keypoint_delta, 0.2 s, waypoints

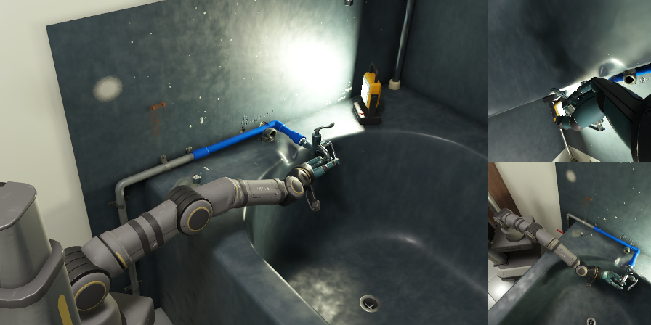R 249 870 1223, 88 -18 43, -33 41 85, 18, tips 12 18 104, 12 61 106, 5 36 60. Camera 1442, 0 58 81, 100 0 0

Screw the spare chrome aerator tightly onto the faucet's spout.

R496498490499499499504495492t500501500i500500500m500501502
